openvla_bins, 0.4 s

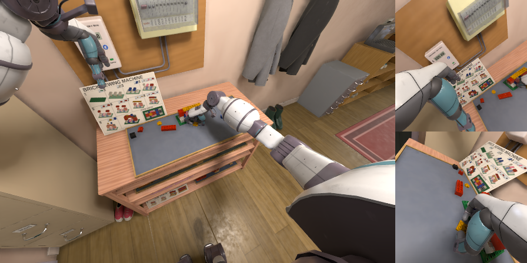R -15 -48 956, -1 62 78, -98 -15 11, 18, tips 25 32 134, 25 86 135, 9 54 93. L -324 -203 479, 0 62 78, 33 74 -59, 119, tips 22 14 152, 30 -130 154, 6 -130 154. Camera 1497, 0 -62 -78

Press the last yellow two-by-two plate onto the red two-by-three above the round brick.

128 128 128 128 128 128 28 128 129 128 128 125 128 128 128 128 128 128 128 128 128 128 255 128 128 128 128 128 128 128 128 128
